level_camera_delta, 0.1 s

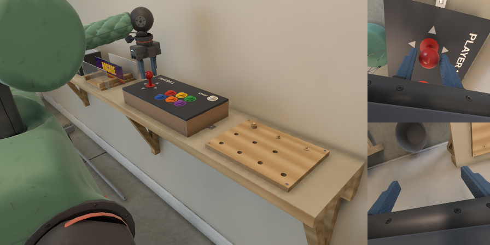R 425 171 428, 0 100 0, -60 0 80, 110. L -166 371 1079, 0 100 -1, 77 0 64, 42. Camera 491, -3 49 87, 100 7 0

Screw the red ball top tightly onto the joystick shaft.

R500500500500500500500 L500500501500447500500
